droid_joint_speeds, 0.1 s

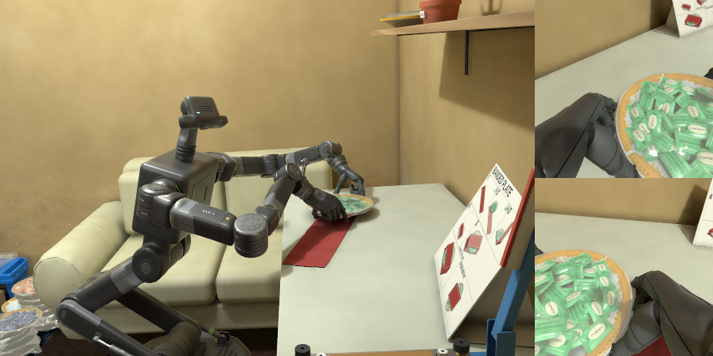R joints 93 13 -70 102 -140 87 -79, 573 94 20, 8 46 -88, 98 -19 -1, 64, tips 14 -9 122, 16 96 126, 6 43 75, -10 40 66, -21 39 60. L joints 79 62 -47 91 93 -64 20, 610 294 21, -7 -47 -88, -98 18 -1, 67, tips 13 11 122, 16 -99 125, 6 -44 74, -10 -40 67, -21 -39 59. Torso joints 109. Base. Camera 860 -1554 603, -28 93 -25, 96 27 -7

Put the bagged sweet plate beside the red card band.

[-0.01, 0.11, 0.02, 0.11, 0.03, 0.01, -0.01, 0.36, 0.000, 0.000, 0.000, 0.000, 0.000, 0.000, 0.000, 0.000, 0.000, 0.000, 0.000, 0.000, 0.000, 0.000, 0.000, -0.01, 0.02, 0.04, -0.10, 0.07, -0.04, -0.13, 0.36, 0.000, 0.000, 0.000, 0.000, 0.000, 0.000, 0.000, 0.000, 0.000, 0.000, 0.000, 0.000, 0.000, 0.000, 0.000, 0.000, 0.000, 0.000, 0.00]
